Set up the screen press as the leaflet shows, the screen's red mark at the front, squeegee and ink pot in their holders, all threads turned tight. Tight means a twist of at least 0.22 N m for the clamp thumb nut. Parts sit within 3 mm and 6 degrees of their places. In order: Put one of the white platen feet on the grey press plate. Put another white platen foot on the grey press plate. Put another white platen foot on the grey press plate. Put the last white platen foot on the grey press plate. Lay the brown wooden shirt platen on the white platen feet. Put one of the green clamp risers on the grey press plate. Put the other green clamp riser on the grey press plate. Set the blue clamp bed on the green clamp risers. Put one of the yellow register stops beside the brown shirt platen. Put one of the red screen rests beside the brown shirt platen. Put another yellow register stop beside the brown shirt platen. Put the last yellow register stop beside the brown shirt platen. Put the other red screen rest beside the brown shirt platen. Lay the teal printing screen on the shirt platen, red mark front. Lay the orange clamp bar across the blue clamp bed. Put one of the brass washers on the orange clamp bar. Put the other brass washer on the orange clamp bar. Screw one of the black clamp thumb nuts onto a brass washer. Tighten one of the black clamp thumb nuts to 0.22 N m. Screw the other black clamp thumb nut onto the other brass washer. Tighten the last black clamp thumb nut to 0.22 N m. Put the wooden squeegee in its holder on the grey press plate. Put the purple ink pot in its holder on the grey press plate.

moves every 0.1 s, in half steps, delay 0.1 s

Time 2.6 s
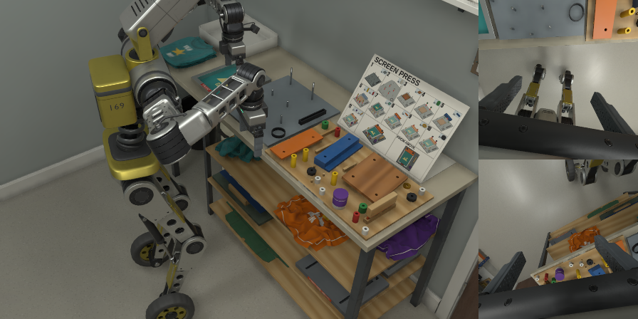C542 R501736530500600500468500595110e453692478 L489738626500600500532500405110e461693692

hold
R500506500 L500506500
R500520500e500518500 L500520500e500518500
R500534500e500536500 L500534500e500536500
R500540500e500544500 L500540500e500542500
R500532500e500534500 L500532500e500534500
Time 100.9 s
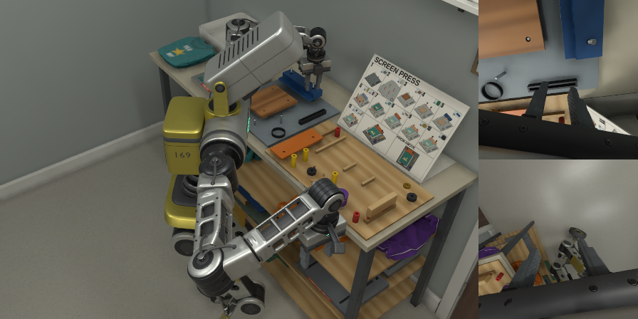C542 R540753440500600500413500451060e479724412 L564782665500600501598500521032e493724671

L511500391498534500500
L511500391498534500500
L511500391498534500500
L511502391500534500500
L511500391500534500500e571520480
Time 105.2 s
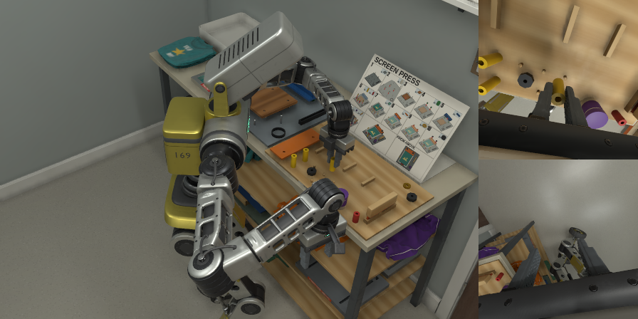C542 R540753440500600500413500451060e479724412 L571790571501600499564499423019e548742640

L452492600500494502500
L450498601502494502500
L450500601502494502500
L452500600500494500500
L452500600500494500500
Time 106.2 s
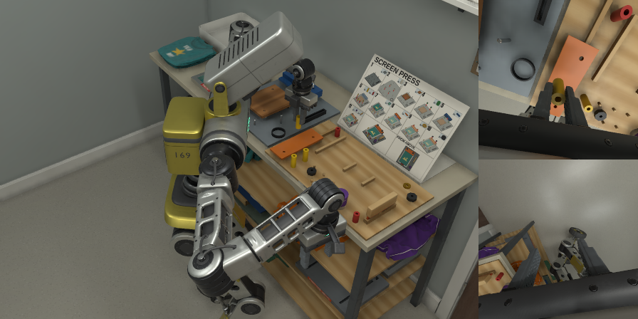C542 R540753440500600500413500451060e479724412 L546787624500600499572500430019e492724671

L453502596502494500500
L459506587
L469514564500496502500
L482516539
L492512518
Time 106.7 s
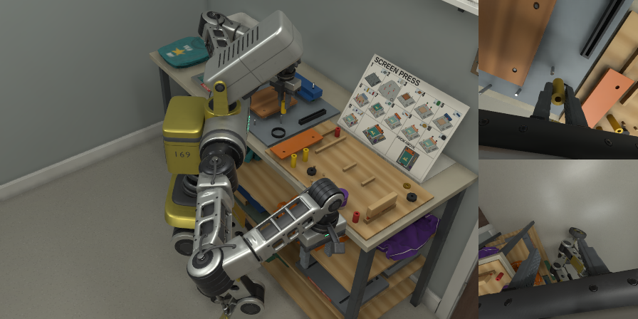C542 R539753440500600500413500451060e479724412 L535788647500600499575499434019e468714668

hold
hold
hold
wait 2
L502500498
hold
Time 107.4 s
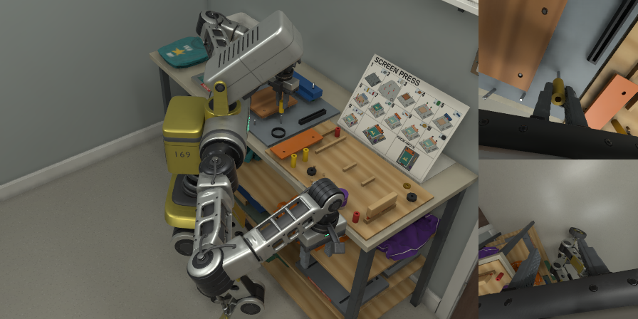C542 R540753440500600500413500451060e479724412 L534790650500600500575500434019e467714667

hold
hold
L500510502
L500518502
L500518502
L500516500
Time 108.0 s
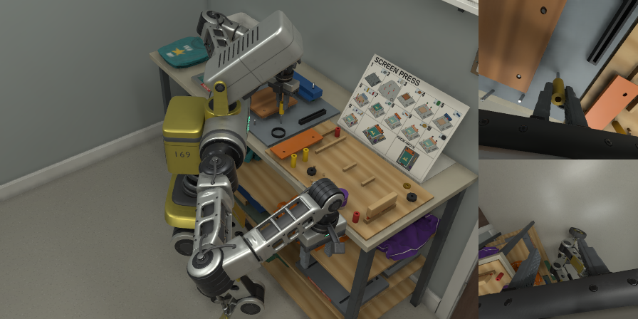C542 R540753440500600500413500451060e479724412 L534792650500600500575500434019e468714668

L500514500
L500514500
hold
hold
hold
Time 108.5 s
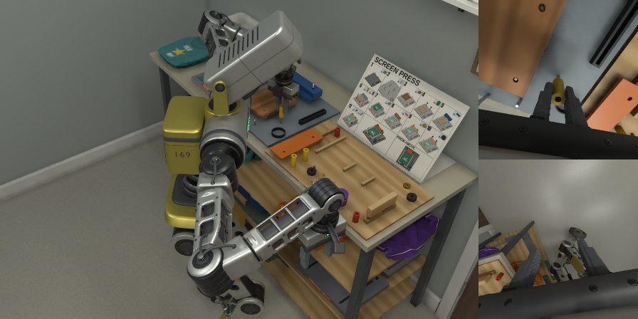C542 R540753440500600500413500451060e479724412 L534795650500600500575500434019e470714668

L500518500
L500538500
L500542500
L500534500
L500520500
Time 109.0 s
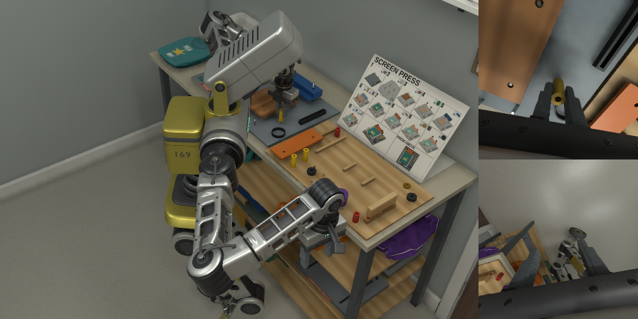C542 R540753440500600500413500451060e479724412 L534801650500600500575500434019e472715669

L500508500500500500510
L500502500500500500509
hold
hold
L500494500
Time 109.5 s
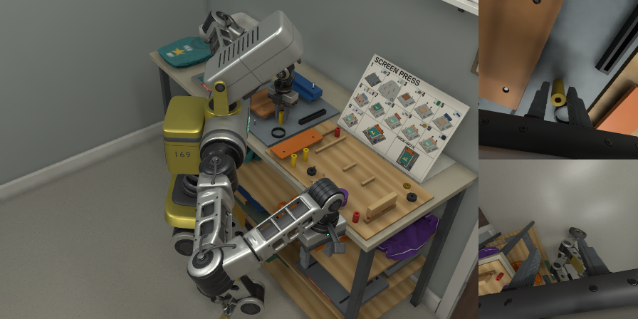C542 R540753440500600500413500451060e479724412 L534804650500600500575500434028e474715669

L500470500e481500496
L503444493
L515438464500506500500
L528450432500514500504
L536472412500518500500
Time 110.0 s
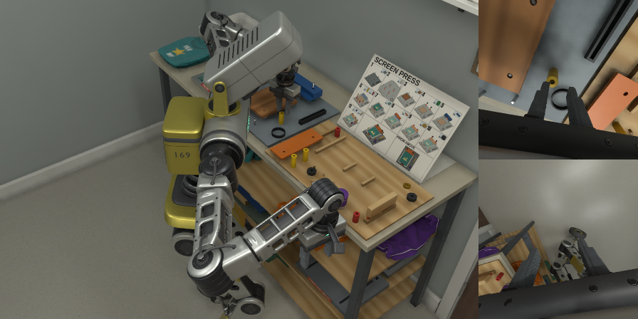C542 R539753440500600500413500451060e479724412 L536793645500600500573500432028e471715669

L539490404500518500500
L540498401500520500500
L542500401500520500500
L542500401500520500500
L542500399498520500500
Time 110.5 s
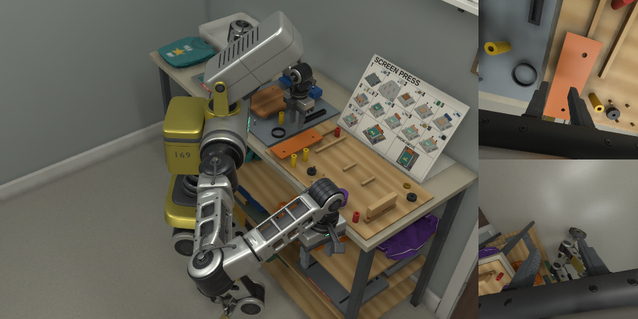C542 R540753440500600500413500451060e479724412 L547791619500600500560500420032e495725671

L542500401498520500500e621542464
L542500401500520500500e619540452
L542500401500520498500e612532441
L540502399500518498500e604530433
L540500401500520500500
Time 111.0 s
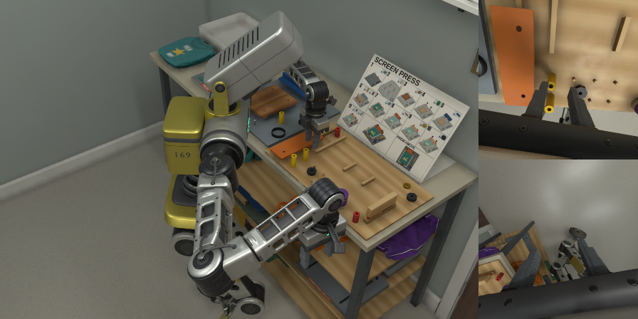C542 R540753440500600500413500451060e479724412 L558791592500600500544500410032e527737660

L540498401500520500500
L542498401500520500500
L542500399498520498500
L540500401498520498500
L540500401500520498500
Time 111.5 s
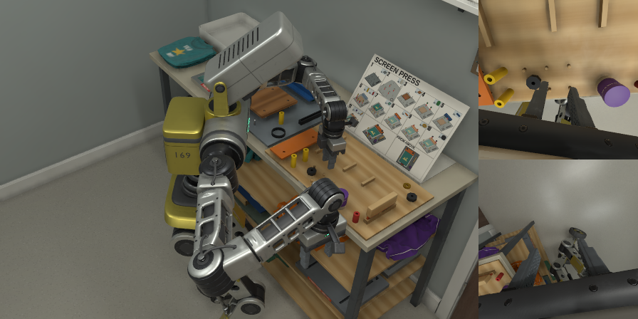C542 R540753440500600500413500451060e479724412 L569791565500600500527500404032e549742637

L542500401500520500500
L542500401498520500500
L542500401498520498500
L540502401500518498500
L539506408500518498500
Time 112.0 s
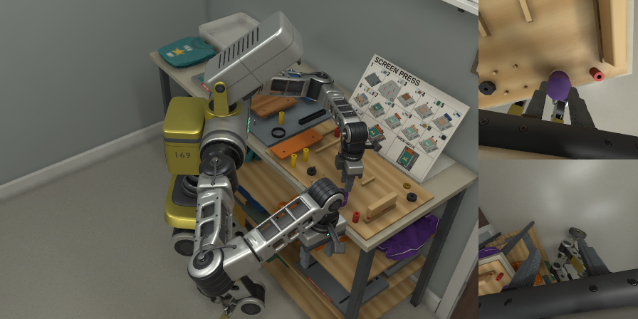C542 R540753440500600500413500451060e479724412 L579791539500600500509500400032e560742611

L536514419498516498500
L525520444498512498500
L514524468
L508518488
hold
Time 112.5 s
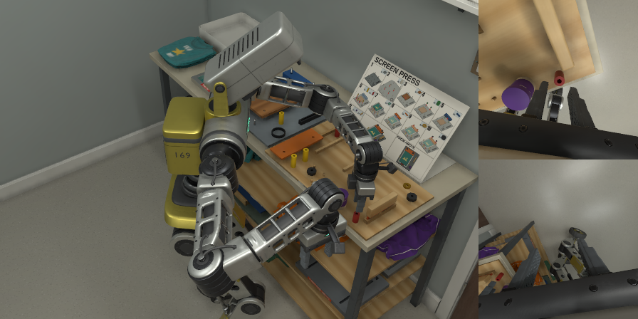C542 R540753440500600500413500451060e479724412 L586795523500600500499500400032e561741591

hold
L500500502500500500500
L500502502
L500518500
L500534500
L498542500500502500500
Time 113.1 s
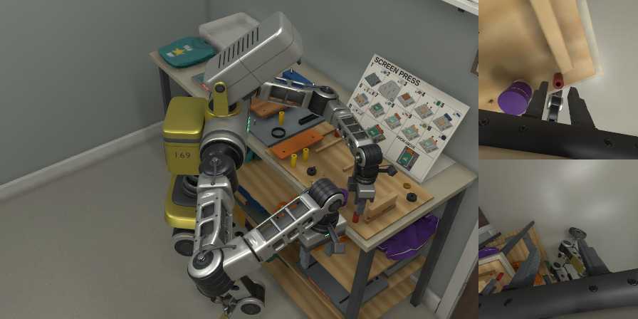C542 R540753440500600500413500451060e479724412 L586798523500600500499500400032e561742591

L498542500
L498536500
L500526500
L500514500
hold
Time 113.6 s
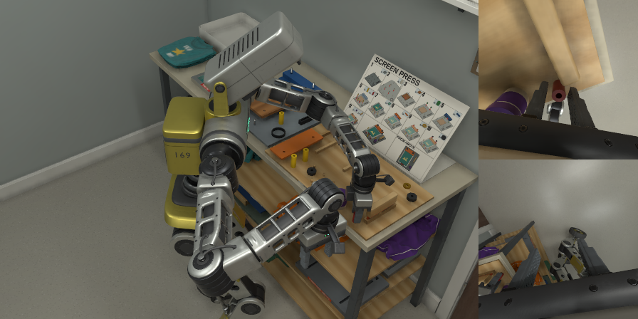C542 R540753440500600500413500451060e479724412 L586807523500600500498500400032e560747590

hold
L500500500500500500480
hold
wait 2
L500494500
L500470500500500500504
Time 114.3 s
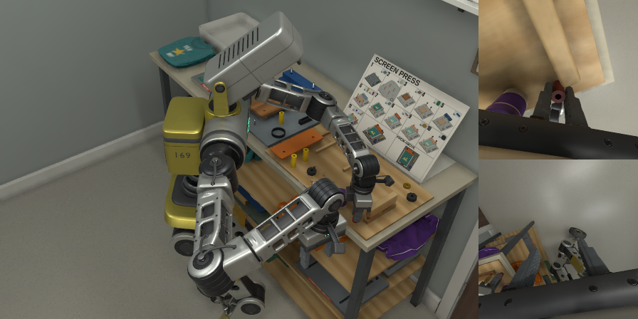C542 R540753440500600500413500451060e479724412 L586807523500600500498500400019e560747590

L499440504
L492420520500498500500
L486414540500496500500
L476434567500494502500
L466462587500494502500
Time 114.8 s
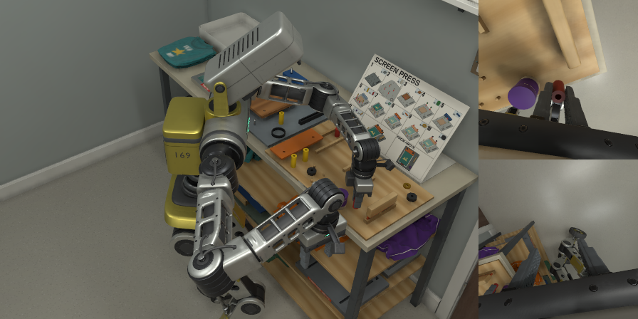C542 R540753440500600500413500451060e479724412 L584792527501600500499500400019e562740596

L462484600500492502500e485508599
L461496603500492502500
L461502603502492502500
L461502603502492502500
L459502603500492502500
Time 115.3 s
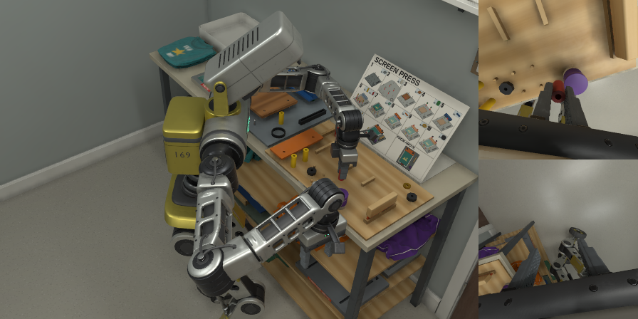C542 R540753440500600500413500451060e479724412 L575786552500600500506500400019e558740622

L459502603500490502500
L459502603500490502500
L461502603500492502500
L461502603502492500500
L461500603502492500500
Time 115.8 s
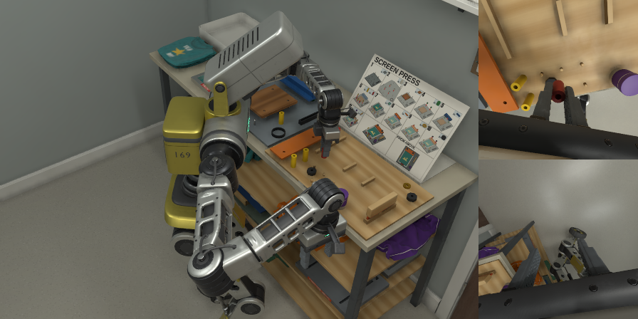C542 R540753440500600500413500451060e479724412 L564786580500600499514499401019e542739648

L461500603500492502500
L461502603500492502500
L461504603500492500500
L462506598500492500500
L464520590500492500500
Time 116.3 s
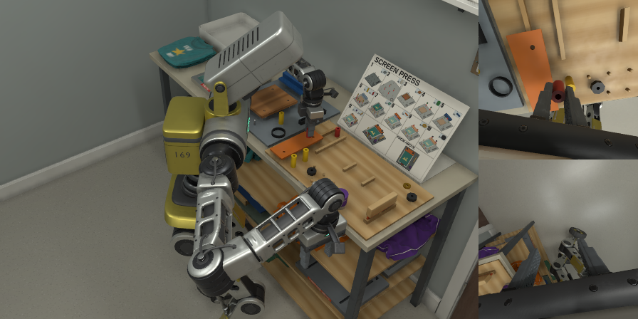C542 R540753440500600500413500451060e479724412 L554787607500600500521500402019e513732667

L471534576502494502500
L482538549
L492534522
L499522504
L500508500
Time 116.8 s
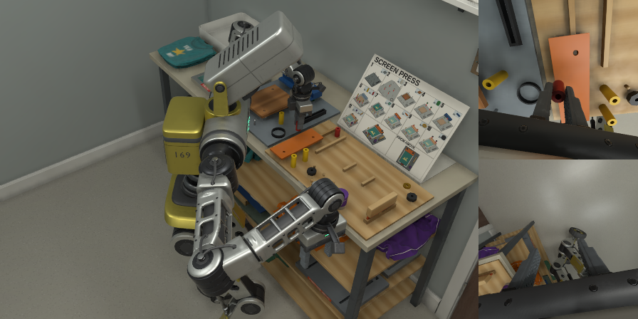C542 R540753440500600500413500451060e479724412 L548794623500600500525500403019e496726671

hold
hold
B500500504
B500500515
B500500531
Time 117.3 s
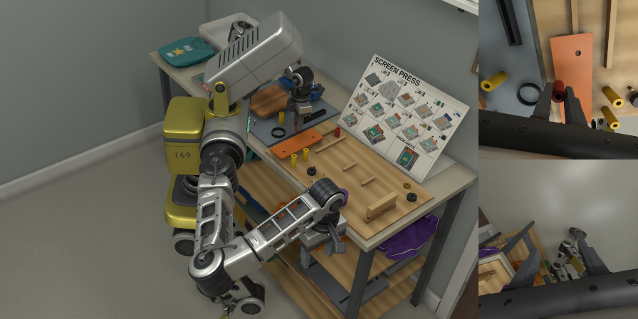C542 R540753441500600500413500450060e479724412 L547795624500600500526501403019e495726671

R502500502 L500500502 B500500547
L498500502500498498500 B500500559
B500500567
B500500570
R500500502 B500500569
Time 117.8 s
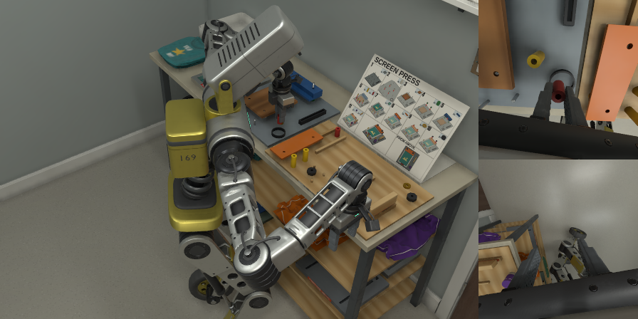C542 R560753456500600500425500434060e503724415 L529795638500600500546500411019e471726673

B500500564
B500500554
R500500498 B500500541
B500500525
R500500498 L502500500
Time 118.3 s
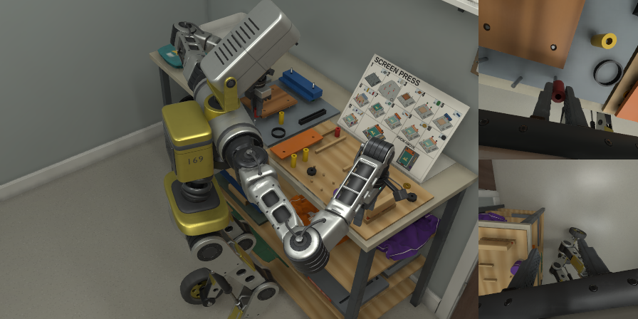C542 R575753476500600500440500420060e530724425 L509795647500600500562500422019e443725670

R497500497
L502500500
hold
hold
L500508500
L498516498
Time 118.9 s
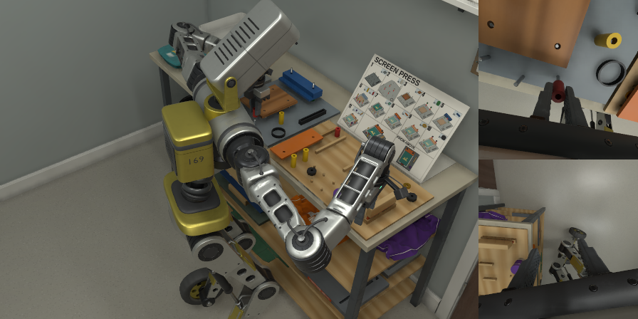C542 R575753476500600500440500420060e531724426 L509795647500600500563500422019e442726670

L498520498
L498518498
L500516500
L502512500
L500508500
